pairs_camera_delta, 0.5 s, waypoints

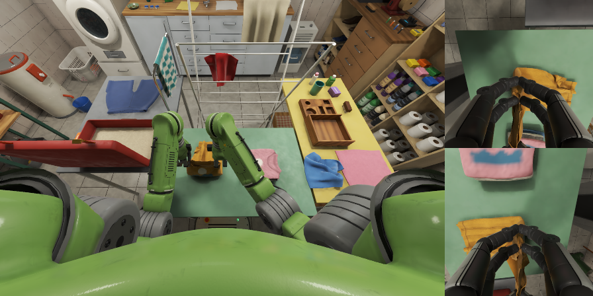R -7 64 685, 0 54 84, 0 84 -54, 0, tips 19 -5 147, 18 5 147, -18 10 146, -18 -7 144. L -173 62 685, 0 54 84, 1 -84 54, 0, tips 18 4 147, 18 -5 147, -18 -7 145, -18 9 144. Base. Head 0 62. Camera 1603, 0 -47 -88

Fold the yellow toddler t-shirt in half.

R: position x=+1 y=-12 z=+7 rotation rx=-1.0 ry=+0.0 rz=+0.0 thumb thumb_x=+0 thumb_y=+27 thumb_z=-17 index index_x=+0 index_y=-38 index_z=-27 middle middle_x=+0 middle_y=-34 middle_z=-22 ring ring_x=+0 ring_y=+31 ring_z=-20 | L: position x=+1 y=-11 z=+8 rotation rx=-0.8 ry=+0.0 rz=+0.0 thumb thumb_x=+0 thumb_y=-25 thumb_z=-16 index index_x=+0 index_y=+37 index_z=-26 middle middle_x=+0 middle_y=+32 middle_z=-21 ring ring_x=+0 ring_y=-31 ring_z=-19 | base forward=+0 left=+0 turn_left=+0.0
